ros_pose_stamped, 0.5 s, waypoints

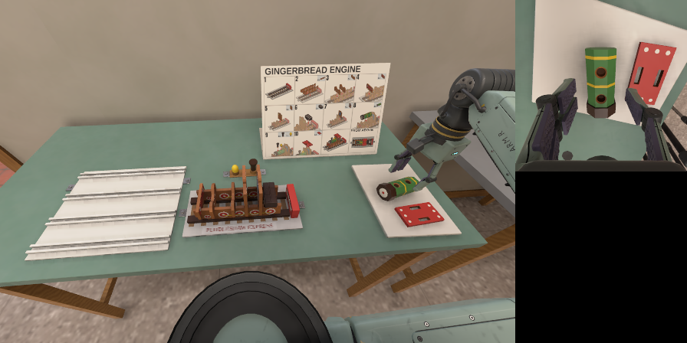R 559 -454 83, 0 0 -100, -97 -23 0, 64. Base. Head -5 48. Camera 235 -7 500, 67 -6 -74, -8 -100 0
pose: {position: {x: 0.5592, y: -0.4536, z: 0.0832}, orientation: {x: 0.783, y: -0.622, z: 0.000, w: 0.001}}
gripper: {position: 0.0635}
base: {forward: 0.0000, left: 0.0000, turn_left: 0.000}
head: {pan: -0.084, tilt: 0.836}

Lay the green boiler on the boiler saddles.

pose: {position: {x: 0.5596, y: -0.4552, z: 0.0360}, orientation: {x: 0.786, y: -0.619, z: -0.001, w: 0.001}}
base: {forward: -0.0001, left: -0.0001, turn_left: 0.000}
